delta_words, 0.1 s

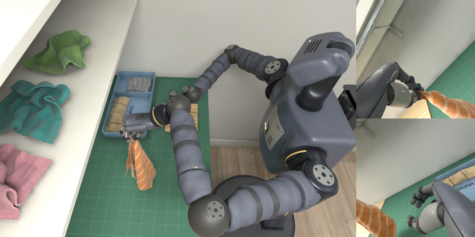R -98 879 675, -36 34 -87, -92 0 38, 24, tips 15 28 124, 23 66 125, 6 66 125, -10 41 65, -21 39 60. L -159 704 483, -33 92 -20, 94 30 -16, 0, tips 14 -39 125, 24 -47 125, 7 -49 125, -10 -43 56, -22 -42 51. Base. Camera 1840, 0 78 63, 100 0 0

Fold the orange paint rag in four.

R right 0 open 1t500500500i500500500m500499500r500500500l501500500 L down 1 near 3 tipnear 3 ccw 3 tipleft 2t503482494i497506497m499506497r500500500l500500500 B500500500
